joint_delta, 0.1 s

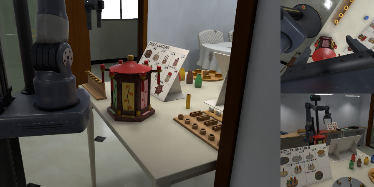R joints -66 11 85 1 84 87, 205 344 393, -1 1 -100, 36 93 0, 110. Torso joints 541. Base. Camera 216 -892 483, 16 93 -33, 99 -16 1

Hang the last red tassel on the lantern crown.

done
